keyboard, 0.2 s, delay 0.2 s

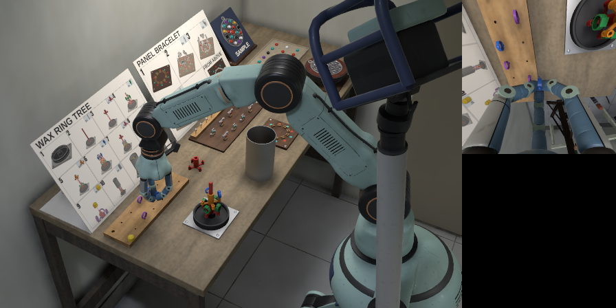R -198 1081 1084, -4 100 -2, 40 0 -91, 2, tips 0 -9 147, 8 4 147, -8 5 147. Base. Camera 1186, 1 65 76, 100 -1 0

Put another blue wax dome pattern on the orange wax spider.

> d45 f3 w4 e4 x2
